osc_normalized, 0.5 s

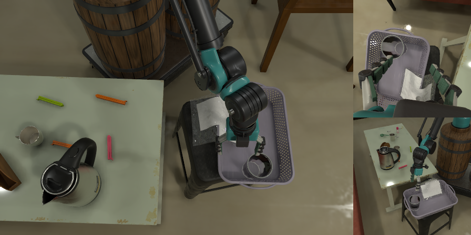R 362 795 654, 5 27 -96, 68 -72 -17, 101. Camera 641 783 1448, -25 -24 -94, -73 69 2

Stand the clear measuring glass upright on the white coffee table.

[-0.256, 0.358, -0.045, -0.036, -0.277, 0.213, -0.73]
